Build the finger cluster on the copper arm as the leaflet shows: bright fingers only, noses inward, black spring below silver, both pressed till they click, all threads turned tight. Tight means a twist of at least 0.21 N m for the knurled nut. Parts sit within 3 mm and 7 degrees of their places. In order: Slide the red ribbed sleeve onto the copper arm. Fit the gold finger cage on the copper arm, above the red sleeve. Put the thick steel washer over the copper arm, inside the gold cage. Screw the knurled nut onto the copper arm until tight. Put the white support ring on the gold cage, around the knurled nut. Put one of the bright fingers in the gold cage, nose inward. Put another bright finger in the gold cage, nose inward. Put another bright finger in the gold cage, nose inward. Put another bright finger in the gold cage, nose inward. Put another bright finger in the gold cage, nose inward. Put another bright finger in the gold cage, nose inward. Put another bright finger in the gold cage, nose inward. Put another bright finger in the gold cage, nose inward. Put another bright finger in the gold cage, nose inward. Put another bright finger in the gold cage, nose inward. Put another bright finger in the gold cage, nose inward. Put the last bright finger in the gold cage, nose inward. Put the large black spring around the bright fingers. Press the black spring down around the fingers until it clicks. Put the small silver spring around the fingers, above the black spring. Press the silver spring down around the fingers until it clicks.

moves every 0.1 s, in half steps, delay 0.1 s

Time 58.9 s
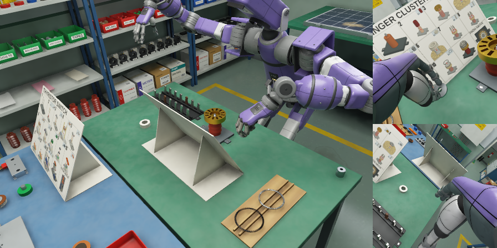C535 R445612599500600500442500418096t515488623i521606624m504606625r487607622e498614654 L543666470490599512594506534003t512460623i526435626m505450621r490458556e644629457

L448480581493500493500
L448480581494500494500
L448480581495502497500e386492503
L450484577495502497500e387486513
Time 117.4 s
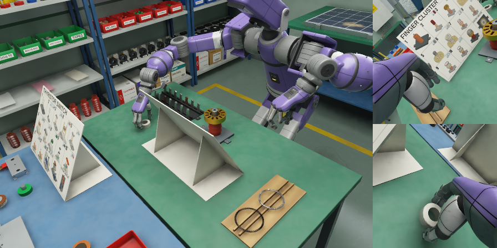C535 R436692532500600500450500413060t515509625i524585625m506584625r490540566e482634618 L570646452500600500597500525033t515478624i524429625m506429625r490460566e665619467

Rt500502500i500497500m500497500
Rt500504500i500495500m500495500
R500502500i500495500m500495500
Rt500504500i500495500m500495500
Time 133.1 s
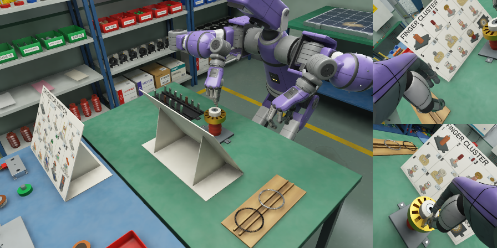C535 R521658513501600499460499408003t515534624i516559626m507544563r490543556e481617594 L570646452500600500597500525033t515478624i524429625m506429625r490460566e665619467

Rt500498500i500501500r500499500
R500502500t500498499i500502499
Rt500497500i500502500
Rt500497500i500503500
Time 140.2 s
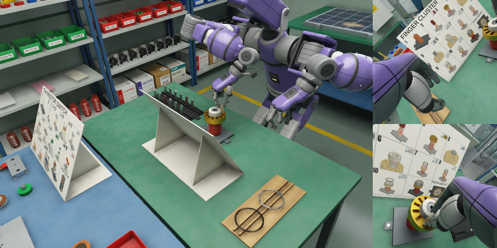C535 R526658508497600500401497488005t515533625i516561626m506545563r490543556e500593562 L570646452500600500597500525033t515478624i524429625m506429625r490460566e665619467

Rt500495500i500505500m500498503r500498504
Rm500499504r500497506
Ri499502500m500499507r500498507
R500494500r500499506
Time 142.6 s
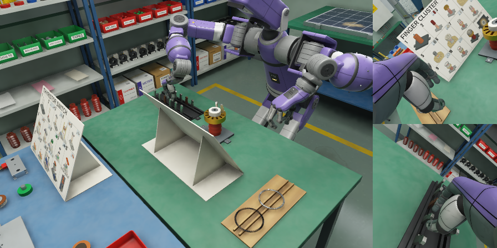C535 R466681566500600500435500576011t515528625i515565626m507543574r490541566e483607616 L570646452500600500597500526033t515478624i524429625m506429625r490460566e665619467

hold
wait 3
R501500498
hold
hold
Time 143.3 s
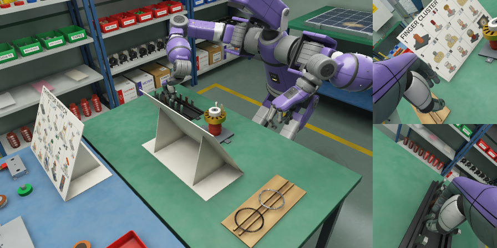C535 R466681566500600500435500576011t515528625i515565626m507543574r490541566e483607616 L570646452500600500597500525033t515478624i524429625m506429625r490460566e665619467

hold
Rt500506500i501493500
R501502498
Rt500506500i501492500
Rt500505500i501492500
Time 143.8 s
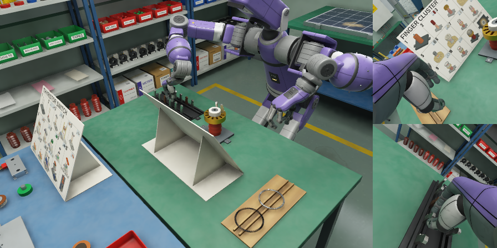C535 R466681565500600500435500576004t515533625i516560626m507543574r490541566e482607616 L570646452500600500597500525033t515478624i524429625m506429625r490460566e665619467

Rt500503499i500496499
Rt501507498i501492497m500500499r500500499
Rt501511496i502488495m500500497r500500497
Rt502515495i502490495
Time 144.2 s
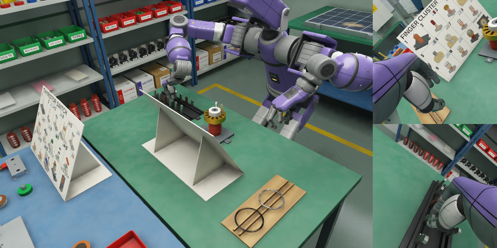C535 R466681565500600500435500576003t515532625i516556627m507544574r490541565e483607616 L570646452500600500597500525033t515478624i524429625m506429625r490460566e665619467

Rm500500497r500500497
Rt501513496i502489495m500500497r500500497
R500476500500496500500t501511496m500500497
R500438500500486500500t501511497m500500497r500500497
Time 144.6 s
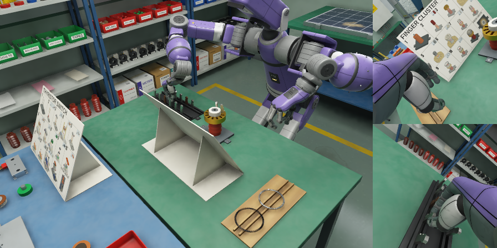C535 R466681565500600500435500576001t515535624i516558626m507544570r490541561e482607616 L570646452500600500597500525033t515478624i524429625m506429625r490460566e665619467

R508408491500470500500
R518392474500452500500m500500497r500501497
R534402453502438501500
R552424431502430501500e511456486
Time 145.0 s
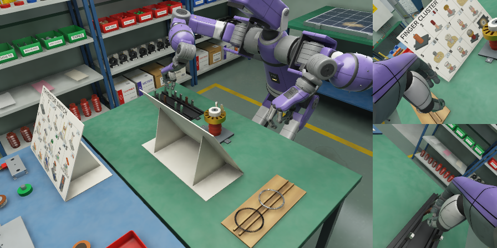C535 R469660561500600499416500555002t515534624i516558626m507544567r490541558e485601621 L570646452500600500597500525033t515478624i524429625m506429625r490460566e665619467

R563440412500424500500m500500497r500501498e510456469
R570452405500422500500e507464462
R570460405500420500500e500486462
R572460401498416499500m500501499r500501499e495502462
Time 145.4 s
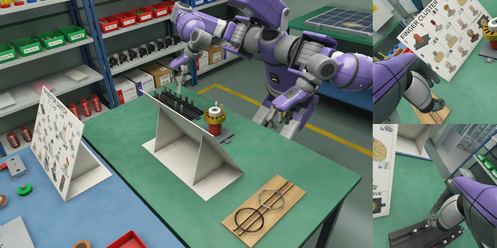C535 R483648542499600500400499500002t515534624i516558626m507544564r490542556e487592615 L570646452500600500597500526033t515478624i524429625m506429625r490460566e665619467

R571462403499418497500e492512460
R568462403498420499500e496508453
R572460401498420499500e500500451
R571460403497424498500e506494445
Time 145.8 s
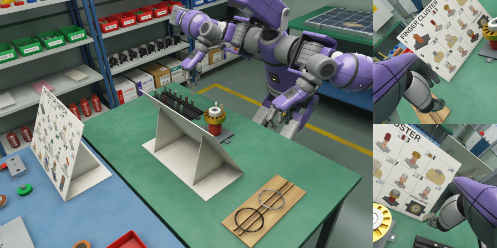C535 R499639521498600500419499442002t515534624i516558626m507545563r490543555e486592606 L570646452500600500597500525033t515478624i524429625m506429625r490460566e665619467

R568480403498430496500e504502439
R564512410498436499500e503516434
R547546430498450499500e497532447
R522572464497472498500
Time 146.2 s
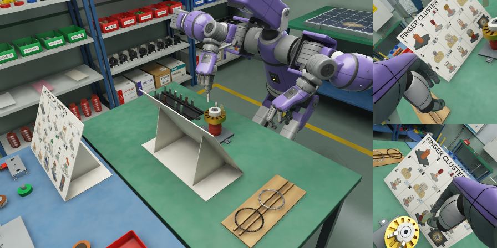C535 R514638502498600500458499409002t515534624i516558626m507545563r490543555e487592592 L570646452500600500597500526033t515478624i524429625m506429625r490460566e665619467

R507580488498488496500
R501566498
R498544499
hold
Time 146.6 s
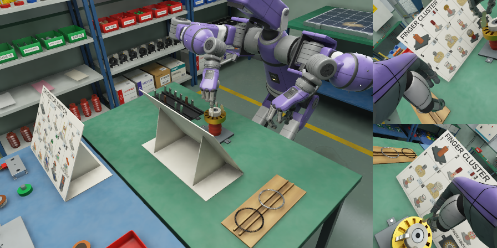C535 R515653499500600499466499406002t515534624i516558626m507545563r490543555e485602588 L570646452500600500597500525033t515478624i524429625m506429625r490460566e665619467

R500504500
Rt503511496
hold
R502502501502502501500
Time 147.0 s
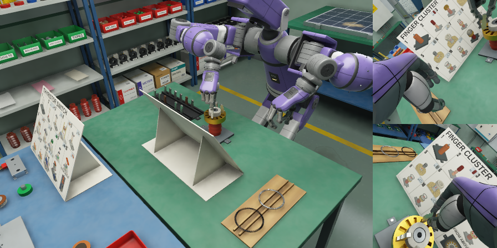C535 R515653499500600499466499406002t515534624i516558626m507545563r490543555e485603588 L570646452500600500597500525033t515478624i524429625m506429625r490460566e665619467

R503504502508506502500
R503504502508506502500
R503504499
R500506500
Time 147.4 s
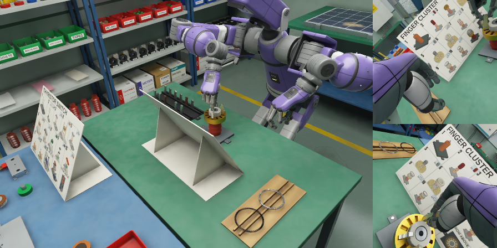C535 R516654499499600503463502407002t516534624i516558626m507545563r490543555e486602586 L570646452500600500597500526033t515478624i524429625m506429625r490460566e665619467

R499508502
R500508500
hold
hold
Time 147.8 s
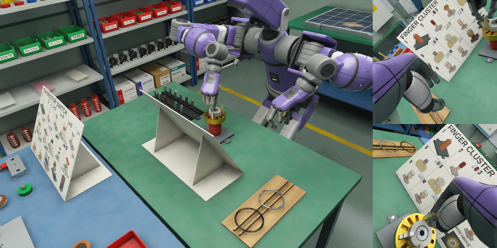C535 R516655499499600503463502407002t516534624i516558626m507545563r490543555e485602585 L570646452500600500597500525033t515478624i524429625m506429625r490460566e665619467

Rt500511497
hold
R500498500
R500492500
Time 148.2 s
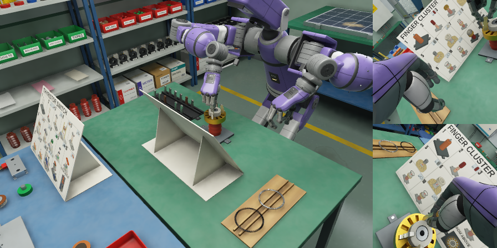C535 R516655499499600503463502407002t515534624i516558626m507545563r490543555e485602585 L570646452500600500597500525033t515478624i524429625m506429625r490460566e665619467

R500488500e503486502
hold
hold
hold
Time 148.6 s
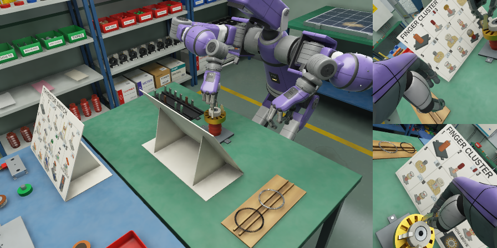C535 R516654499499600503463502407002t515534624i516558626m507545563r490543555e486601585 L570646452500600500597500525033t515478624i524429625m506429625r490460566e665619467

R500502500502498501500
R500504500
R500504500500498500500
R500504500
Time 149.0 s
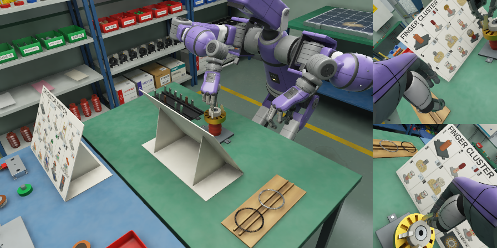C535 R516654499498600504464503407002t515534624i516558626m507545563r490543555e486601585 L570646452500600500597500525033t515478624i524429625m506429625r490460566e665619467

R500506500
R500508500
hold
hold
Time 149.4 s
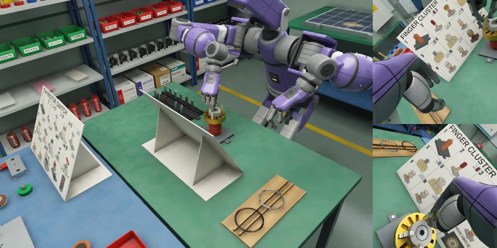C535 R516656499498600503464503407002t515534624i516558626m507545563r490543555e486602585 L570646452500600500597500525033t515478624i524429625m506429625r490460566e665619467

hold
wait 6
Rt502512497
hold
R500502500t502508498i501492498
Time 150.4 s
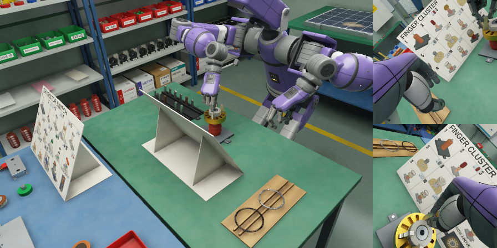C535 R516656499498600503464503407002t515534624i516558626m507545563r490543555e486602585 L570646452500600500597500525033t515478624i524429625m506429625r490460566e665619467

R500510500t500502499i500498499
R500516500500502500500t500499500i500501500
R500514500t499498500
R500508500t500498500i500501500
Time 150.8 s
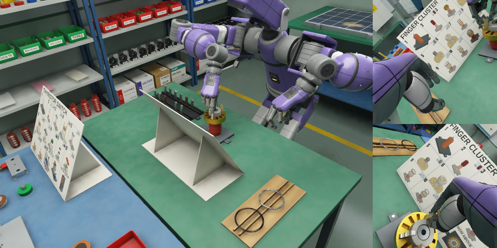C535 R516658499498600503463503407005t515533624i516560626m507545563r490543555e485603585 L570646452500600500597500525033t515478624i524429625m506429625r490460566e665619467

Rt500498500i500502500
Rt500495500i499506500m500500502r500499502
Rt500496500m500498504r500498506
Rt500498500m500499507r500497507
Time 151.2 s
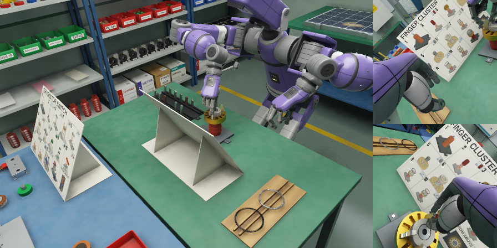C535 R516659499498600503463503407010t515529624i516563626m507545564r490543556e485603585 L570646452500600500597500525033t515478624i524429625m506429625r490460566e665619467

Rm499499504r500498507
R500492500500498500500r500499505
R499458502500494500500m500500502
R492430514500486500500m500500502r500500502
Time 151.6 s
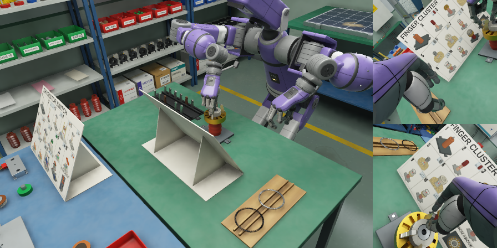C535 R516657499498600504465503406011t515528624i515566626m506543569r490540565e485603585 L570646452500600500597500525033t515478624i524429625m506429625r490460566e665619467

R468442544500470500500m500500502
R446466573498458499500m500500502e482512611
R435500591499452497500m500500502e484536626
R434524596499446497500m500500502e492552624
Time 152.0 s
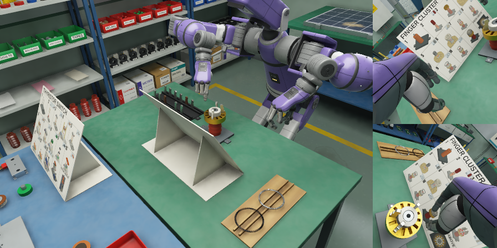C535 R508646510498600502488502401011t515528624i515566626m506543571r490540566e483601600 L570646452500600500597500525033t515478624i524429625m506429625r490460566e665619467

R433536595499444497500m500500502e502556616
R430538596499442497500
R432540597499444497500m500501502
R435546591499446497500
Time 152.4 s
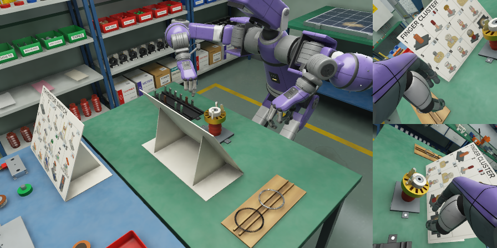C535 R493653531498600500530501405011t515528624i515566626m507543573r490540566e483613624 L570646452500600500597500525033t515478624i524429625m506429625r490460566e665619467

R443562582501450498500
R457578563504458498500
R473586537503470499500e501524503
R487584518501482498500e500520500
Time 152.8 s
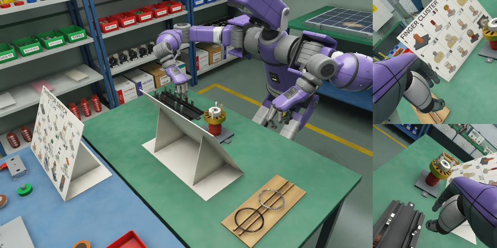C535 R482668547500600500560500420012t515528624i515566626m507544575r490540566e486621634 L570646452500600500597500526033t515478624i524429625m506429625r490460566e665619467

R496568507
R501548503502498501500
R500524500
R500508500
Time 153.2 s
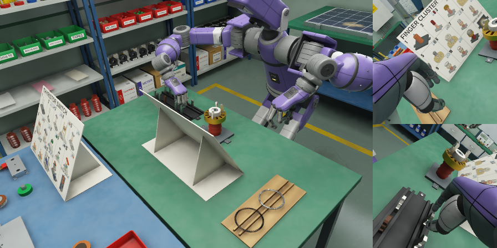C535 R481681548500600500565500424012t515528624i515566626m507544575r490540566e486625634 L570646452500600500597500525033t515478624i524429625m506429625r490460566e665619467

hold
hold
R501500498t500504500i500495500
R501502498t500505500i500493500
R501502498t500505500i501493500
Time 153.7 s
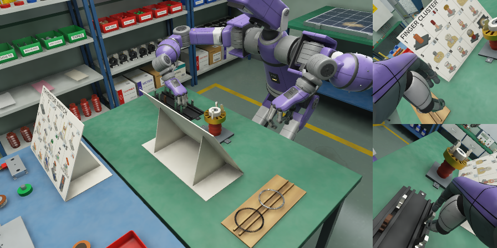C535 R481681548500600500565500424011t515529624i515565626m507544575r490540566e486626633 L570646452500600500597500525033t515478624i524429625m506429625r490460566e665619467

Rt500505500i501492500
Rt500505500i501493500
Rt500503499i501495498m500500499
Rt500507497i501491496m500500498r500500498
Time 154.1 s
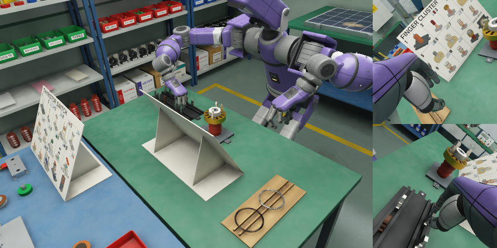C535 R481681548500600500565500424003t515533625i516558627m506544575r490540566e486626633 L570646452500600500597500525033t515478624i524429625m506429625r490460566e665619467

Rt501512496i502488495m500500497r500500497
Rm500500497
Rt502513496i502488496m500500497r500500497
R500478500m500500497r500500497
